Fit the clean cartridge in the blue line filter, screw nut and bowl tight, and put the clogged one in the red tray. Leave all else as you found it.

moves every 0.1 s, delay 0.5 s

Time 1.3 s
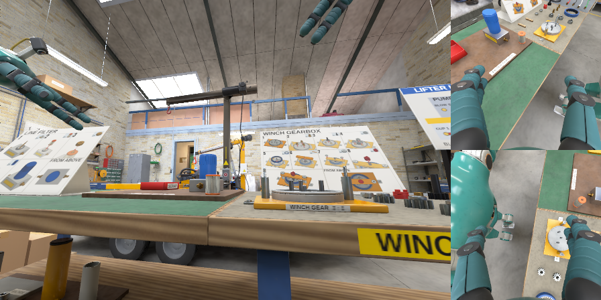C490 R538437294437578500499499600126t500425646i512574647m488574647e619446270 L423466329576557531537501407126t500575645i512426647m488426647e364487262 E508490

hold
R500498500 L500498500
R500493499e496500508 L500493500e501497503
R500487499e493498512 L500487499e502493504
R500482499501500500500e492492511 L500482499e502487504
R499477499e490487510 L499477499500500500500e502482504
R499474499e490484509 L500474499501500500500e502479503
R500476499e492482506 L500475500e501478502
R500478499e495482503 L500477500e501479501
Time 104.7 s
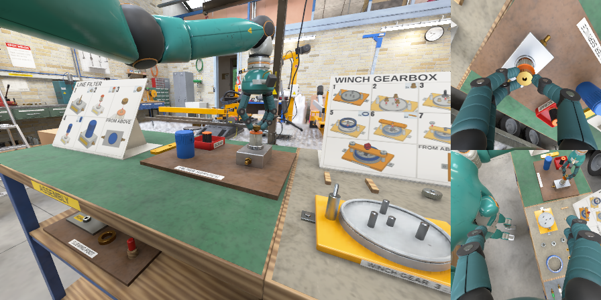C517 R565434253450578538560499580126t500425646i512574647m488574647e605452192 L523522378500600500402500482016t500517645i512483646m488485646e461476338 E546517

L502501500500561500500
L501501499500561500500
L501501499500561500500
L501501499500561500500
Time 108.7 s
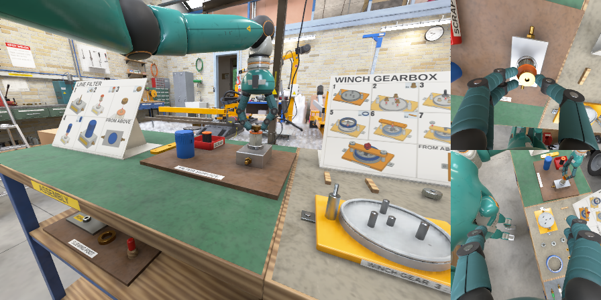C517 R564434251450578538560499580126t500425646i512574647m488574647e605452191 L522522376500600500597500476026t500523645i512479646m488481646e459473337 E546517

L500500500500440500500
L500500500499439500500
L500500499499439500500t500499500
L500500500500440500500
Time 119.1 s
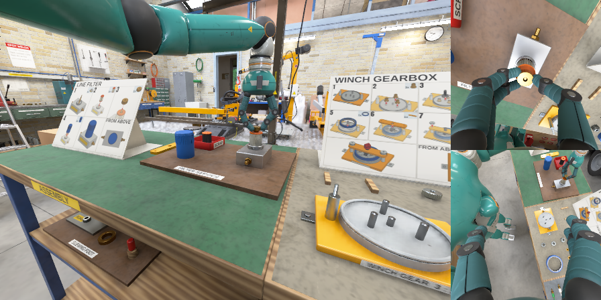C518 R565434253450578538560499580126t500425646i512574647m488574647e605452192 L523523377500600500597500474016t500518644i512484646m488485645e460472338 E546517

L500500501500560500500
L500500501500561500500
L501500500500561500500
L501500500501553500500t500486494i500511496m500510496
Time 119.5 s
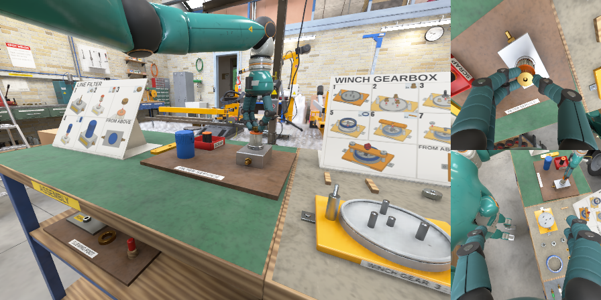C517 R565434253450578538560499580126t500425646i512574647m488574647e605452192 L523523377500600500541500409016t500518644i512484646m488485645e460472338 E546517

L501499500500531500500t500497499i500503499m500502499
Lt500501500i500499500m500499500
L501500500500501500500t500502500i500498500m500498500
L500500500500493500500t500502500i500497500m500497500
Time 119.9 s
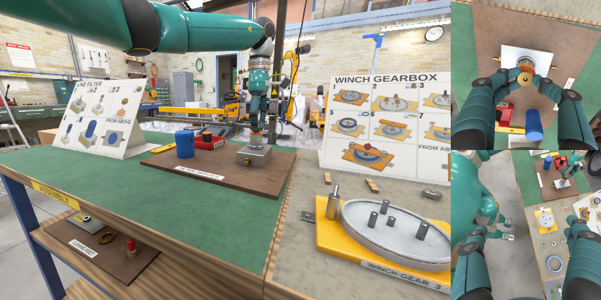C517 R565434253450578538560499580126t500425646i512574647m488574647e605452192 L523523377500600500454500411016t500518644i512484646m488485645e459471338 E546517

L500500500500470500500
L500500500500450500500
L500500500500441500500
L500500500500440500500
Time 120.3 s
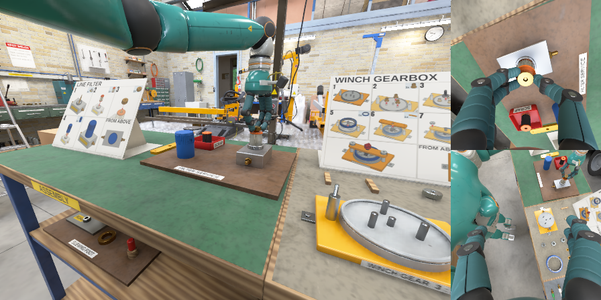C518 R565434253450578538560499580126t500425646i512574647m488574647e605452192 L523523378500600500424500435020t500520645i512483646m488483646e460471338 E546517

L500500500500439500500
L500500500499439500500
L500500500499440500500e501505500
L500500500500440500500
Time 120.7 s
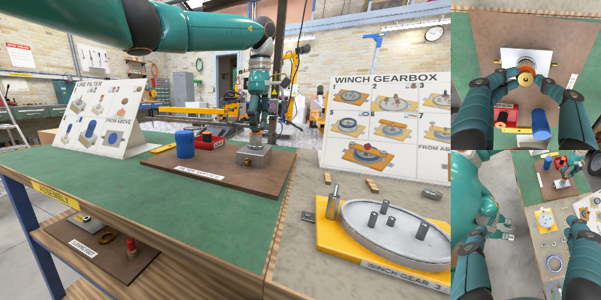C518 R565434253450578538560499580126t500425646i512574647m488574647e605452192 L523523378500600500465500406024t500522645i512481646m488481646e460471338 E546517

L500501500500439500500
L500499500500439500500
L500500500500440500500
L500500500500440500500
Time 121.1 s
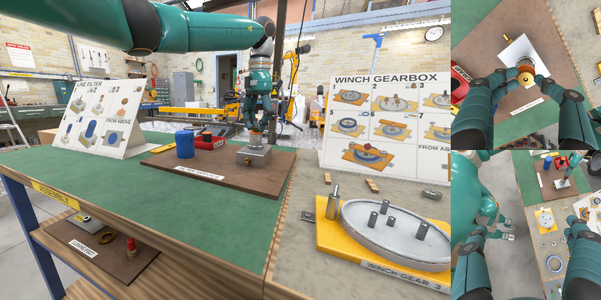C518 R565434253450578538560499580126t500425646i512574647m488574647e605452192 L523522378500600500552500414024t500522645i512480646m488481646e460471338 E546517

L500500500499439500500
L500500500499439500500
L500500500500440500500
L500500500500440500500i500498500m500499500
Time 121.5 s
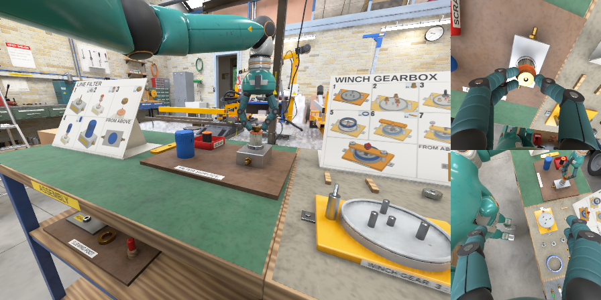C517 R564434251450578538560499580126t500425646i512574647m488574647e605452191 L523522376500600500599500487024t500522645i512480646m488481646e460473337 E546517

L499500500499439500500
L500500500499439500500m500498500
L500500500500440501500
L500500500500440501500
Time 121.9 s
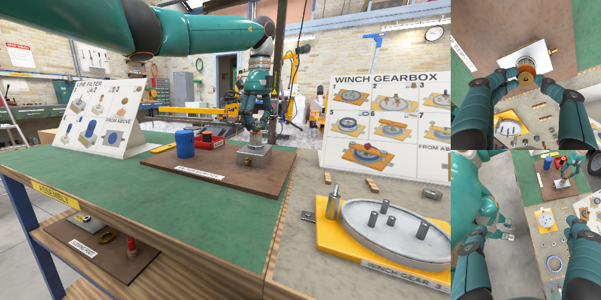C517 R564434251450578538560499580126t500425646i512574647m488574647e605452191 L523522376500600500573500569024t500522645i512480646m488481646e460473337 E546517

L500500500499439500500
L500500500499439499500
L500500500500440500500e501506500
L500500500500440500500
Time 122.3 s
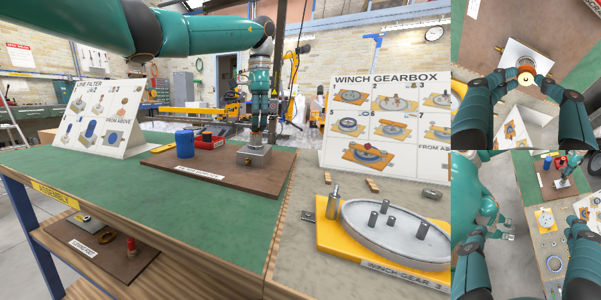C517 R564434251450578538560499580126t500425646i512574647m488574647e605452191 L523522376500600500492500600026t500522645i512479646m488480646e460474337 E546517

L500501499500440500500t500501500
L500499500500447500500t500495501i500505501m500504501
L500500500499469500500t500498500i500501500m500501501
L500500500500489500500t500493498i500505498m500504499
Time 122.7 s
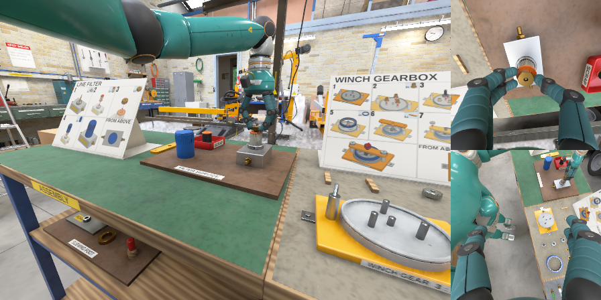C517 R564434251450578538560499580126t500425646i512574647m488574647e605452191 L523522376500600500417500556026t500522645i512479646m488479646e460474337 E546517

L501500500500498500500t500486494i500510496m500510496
Lt500480491i500515494m500515494
Lt500482492i500513496m500512496
Lt500480491i500513495m500512496
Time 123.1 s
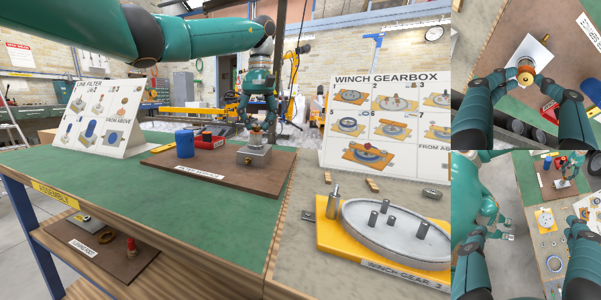C517 R564434251450578538560499580126t500425646i512574647m488574647e605452191 L523522376500600500402500481024t500521646i512480647m488480646e460476337 E546517

L501499500500508500500i500513495
L501500500500530500500t500479491i500515495m500513496
L501500500500550500500m500513495
L501500500500559499500
L501500499500562499500
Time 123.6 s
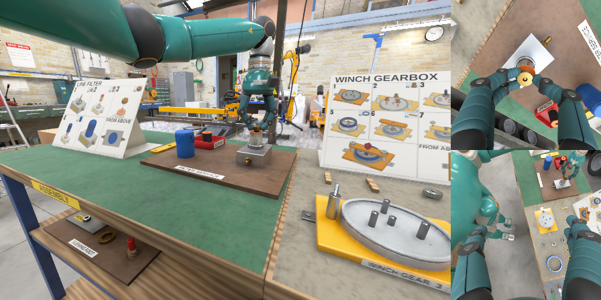C517 R564434251450578538560499580126t500425646i512574647m488574647e605452191 L523522376500600500403500476017t500518644i512484645m488484645e461476337 E546517

L501500499501562500500
L501500499501561500500
L501500499500561500500
L500500499500561500500
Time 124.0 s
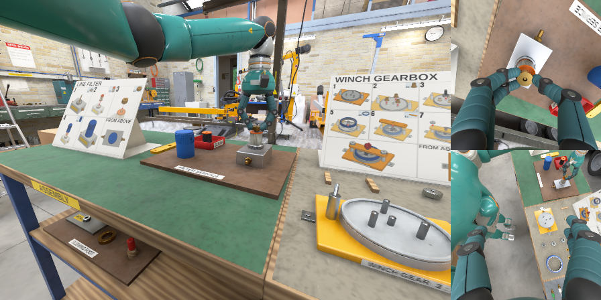C517 R564434251450578538560499580126t500425646i512574647m488574647e605452191 L523522376500600500401500515017t500518644i512484645m488484645e461476337 E546517

L500500499501561500500
L500500499501561500500
L500500499500561500500
L499500500500561500500
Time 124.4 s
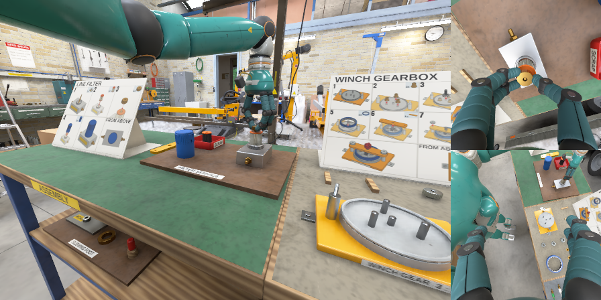C517 R564434251450578538560499580126t500425646i512574647m488574647e605452191 L523522376500600500441500581017t500518644i512484646m488484645e460474337 E546517

L499500500501560500500
L499500500501560500500
L499500500501561500500
L499500500500561500500
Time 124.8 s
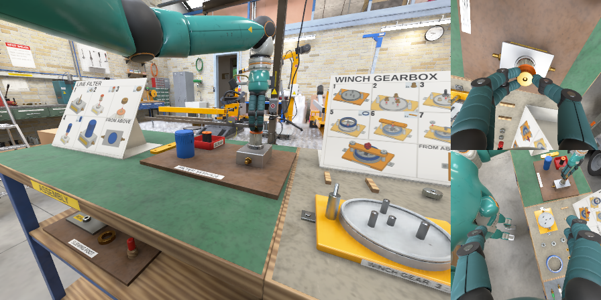C517 R564434251450578538560499580126t500425646i512574647m488574647e605452191 L523522376500600500537500593017t500518644i512484646m488484645e460473337 E546517

L499500501500560500500
L500500501500560500500
L500500501501561500500
L500500501501561499500
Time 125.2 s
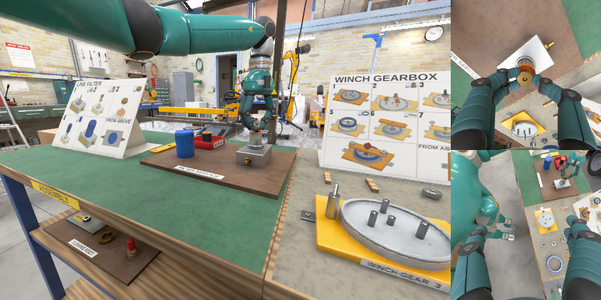C517 R564434251450578538560499580126t500425646i512574647m488574647e605452191 L523522376500600500595500530017t500518644i512484646m488484645e460473337 E546517

L500500501500561499500
L500500501500561500500
L500500501500560500500
L500500501500560500500
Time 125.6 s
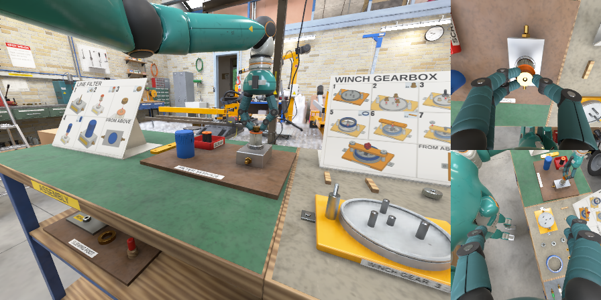C517 R564434251450578538560499580126t500425646i512574647m488574647e605452191 L523522376500600500583500444017t500518644i512484646m488484645e460472337 E546517

L501500501500561500500
L501500500500554500500t500486494i500510496m500508497
L501500500500531499500t500497499i500503499m500502499
L501500500500510499500t500501500i500499500m500499500
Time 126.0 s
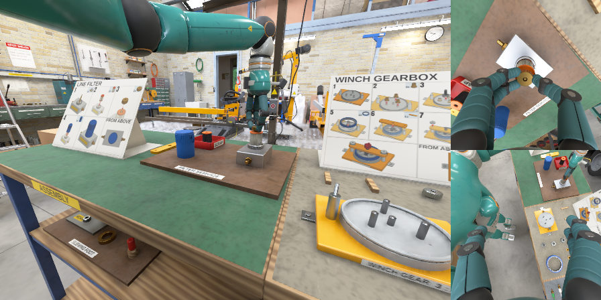C517 R564434251450578538560499580126t500425646i512574647m488574647e605452191 L523522376500600500508500400017t500518644i512484646m488484645e459471337 E546517

Lt500502500i500498500m500498500
L501500500500493500500t500502500i500497500m500497500
L501500500500473500500m500498500
L500500500500454500500
